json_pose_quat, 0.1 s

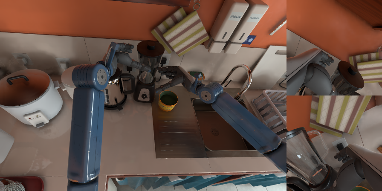R 937 99 152, 17 87 -47, 98 -19 0, 136, tips 21 -16 175, 30 146 178, 6 149 178, -18 150 172, -40 147 146. L 910 231 310, 41 -81 -42, -89 -45 1, 136, tips 22 16 175, 30 -150 177, 5 -149 178, -18 -150 173, -40 -146 146. Camera 383 261 718, 61 -9 -79, -3 -100 9
{"right": {"position": [0.937, 0.099, 0.152], "rotation": [0.328, -0.660, -0.546, -0.399], "gripper": 0.136, "thumb": [0.021, -0.016, 0.175], "index": [0.030, 0.146, 0.178], "middle": [0.006, 0.149, 0.178], "ring": [-0.018, 0.150, 0.172], "little": [-0.040, 0.147, 0.146]}, "left": {"position": [0.910, 0.231, 0.310], "rotation": [0.287, 0.720, -0.438, 0.456], "gripper": 0.136, "thumb": [0.022, 0.016, 0.175], "index": [0.030, -0.150, 0.177], "middle": [0.005, -0.149, 0.178], "ring": [-0.018, -0.150, 0.173], "little": [-0.040, -0.146, 0.146]}}

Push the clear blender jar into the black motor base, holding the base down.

{"right": {"position": [0.930, 0.062, 0.173], "rotation": [0.332, -0.657, -0.548, -0.398], "thumb": [0.021, -0.015, 0.176], "index": [0.030, 0.149, 0.177]}, "left": {"position": [0.890, 0.275, 0.325], "rotation": [0.290, 0.717, -0.441, 0.455], "index": [0.030, -0.150, 0.176], "middle": [0.005, -0.150, 0.178], "ring": [-0.018, -0.149, 0.173], "little": [-0.040, -0.147, 0.146]}}
